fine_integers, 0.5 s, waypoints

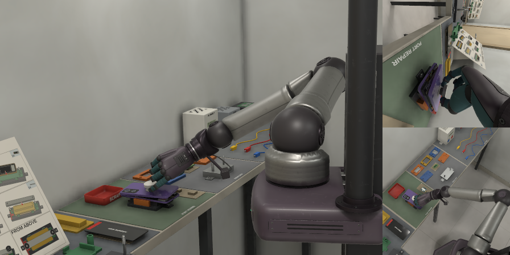R 469 -305 63, 77 -28 -58, 34 94 0, 12, tips 11 27 123, 25 65 125, 6 44 63, -10 41 57, -22 41 51. Camera 44 1336 638, 18 -95 -24, -98 -17 -4
46852,-30452,6319,3761,21621,-1999,1204,1122,2737,12301,2493,6469,12453,640,4414,6339,-1019,4135,5668,-2169,4120,5136

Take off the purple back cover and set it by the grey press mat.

46792,-30465,7078,3755,21626,-1982,74,1604,3823,12103,1765,5488,12155,640,4511,6191,-1016,4242,5560,-2148,4168,5078
